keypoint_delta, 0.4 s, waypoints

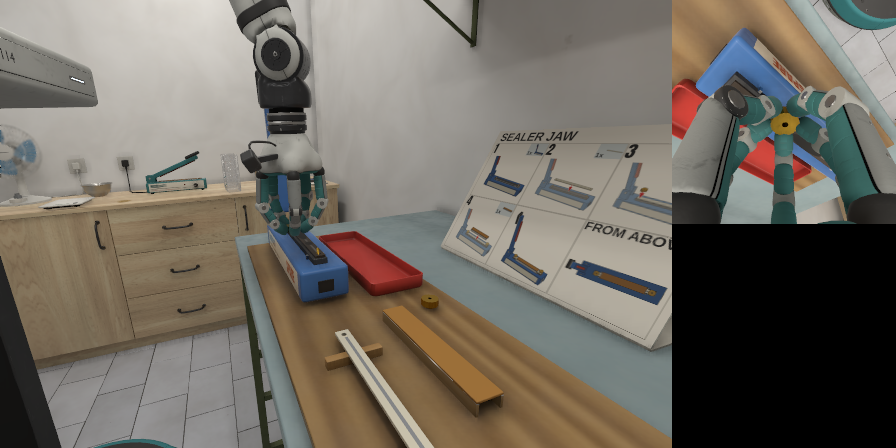R -77 138 529, -2 100 6, -22 -6 97, 20, tips 0 -17 145, 17 -5 145, 10 15 146, -11 15 145, -17 -6 145. Camera 266, -1 25 97, 100 4 0

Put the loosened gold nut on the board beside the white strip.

R518510396484498504524502472t500507496i489504494m493489494r507489494l512506493
